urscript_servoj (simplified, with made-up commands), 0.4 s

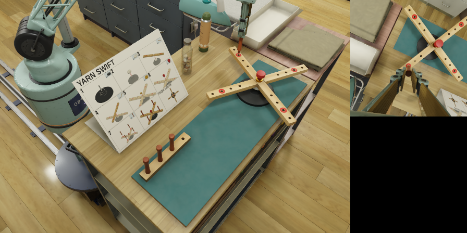R joints -33 41 76 -4 61 37, 801 479 235, 5 -4 -100, -3 -100 4, 19. Torso joints 254. Base. Camera 951 -652 995, -25 56 -79, 92 40 0
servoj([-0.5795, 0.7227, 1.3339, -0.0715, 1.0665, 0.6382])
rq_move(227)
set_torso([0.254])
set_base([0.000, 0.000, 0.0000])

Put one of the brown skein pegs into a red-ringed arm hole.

servoj([-0.5774, 0.7259, 1.3404, -0.0674, 1.0548, 0.6331])
rq_move(241)
set_base([0.000, 0.000, -0.0001])
